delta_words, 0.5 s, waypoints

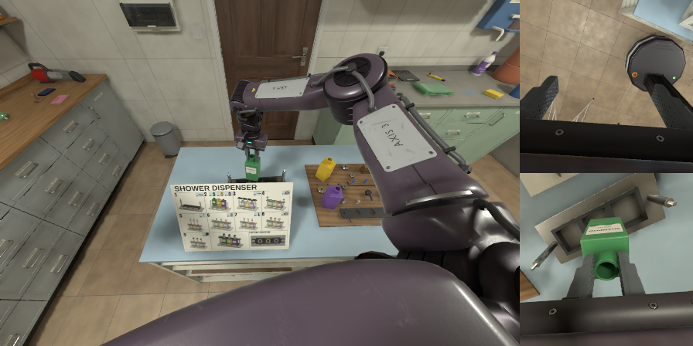R -30 533 495, 0 100 0, -97 0 26, 26. L -542 297 37, 0 100 0, 95 0 30, 110. Base. Head -17 52. Camera 754, 0 79 61, 100 0 0

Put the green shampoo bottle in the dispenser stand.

R left 53 down 45 near 12 ccw 18 close 26 L right 0 B500500500 E501500
